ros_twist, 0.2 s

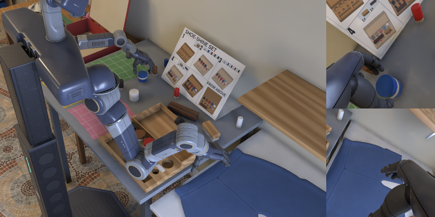R 330 -520 223, 0 0 -100, 98 -17 0, 96, tips 15 -12 123, 21 106 124, 4 106 125, -13 107 122, -28 104 102. L 548 250 58, -1 -1 -100, -93 37 0, 59, tips 15 -10 125, 24 -84 126, 7 -84 126, -10 -40 66, -22 -39 59. Base. Camera -339 -1125 1290, 44 59 -67, 82 -57 4

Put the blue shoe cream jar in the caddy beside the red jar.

right_twist: {linear: {x: 0.000, y: 0.000, z: 0.000}, angular: {x: 0.00, y: 0.00, z: 0.00}}
right_gripper: {position: 0.096}
right_thumb: {thumb_x: 0.000, thumb_y: 0.000, thumb_z: 0.000}
right_index: {index_x: 0.000, index_y: 0.000, index_z: 0.000}
right_middle: {middle_x: 0.000, middle_y: 0.000, middle_z: 0.000}
right_ring: {ring_x: 0.000, ring_y: 0.000, ring_z: 0.000}
right_little: {little_x: 0.000, little_y: 0.000, little_z: 0.000}
left_twist: {linear: {x: -0.002, y: -0.002, z: -0.035}, angular: {x: 0.00, y: 0.00, z: 0.00}}
left_gripper: {position: 0.060}
left_thumb: {thumb_x: 0.000, thumb_y: 0.000, thumb_z: 0.000}
left_index: {index_x: 0.000, index_y: 0.000, index_z: 0.000}
left_middle: {middle_x: 0.000, middle_y: 0.000, middle_z: 0.000}
left_ring: {ring_x: 0.000, ring_y: 0.000, ring_z: 0.000}
left_little: {little_x: 0.000, little_y: 0.000, little_z: 0.000}
cmd_vel: {linear: {x: 0.000, y: 0.000}, angular: {z: 0.00}}
